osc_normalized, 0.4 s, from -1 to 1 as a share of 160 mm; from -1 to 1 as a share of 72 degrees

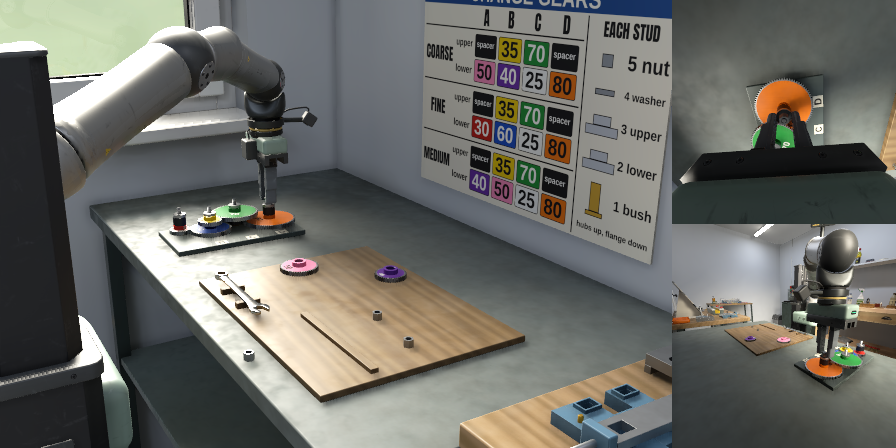R 502 -539 69, 0 1 -100, -100 8 0, 21. Base. Camera -875 54 506, 84 -45 -32, -48 -88 -1

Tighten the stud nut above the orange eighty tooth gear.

[0.000, 0.000, 0.000, 0.000, 0.001, 0.006, 1.00, 0.000, 0.000, 0.000]
